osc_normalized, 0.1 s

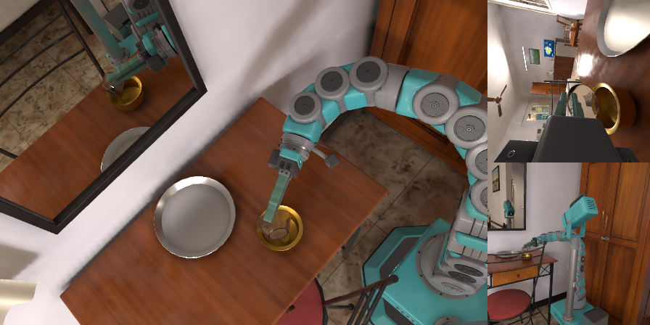R 414 290 878, -34 92 -17, 7 -15 -99, 8. Camera 202 403 1687, 38 -18 -91, -71 -69 -16

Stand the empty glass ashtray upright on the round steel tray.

[0.030, 0.029, 0.027, -0.034, -0.104, 0.016, 1.00]
